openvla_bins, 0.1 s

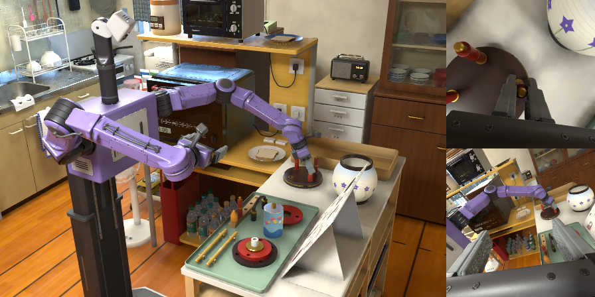R -44 -12 1401, 37 -24 90, 89 37 -27, 94. L 377 89 2022, 44 81 38, 2 41 -91, 18. Base. Camera 1000, -2 -91 -41

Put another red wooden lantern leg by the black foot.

128 128 128 128 128 128 255 128 128 128 128 128 128 0 128 128 128
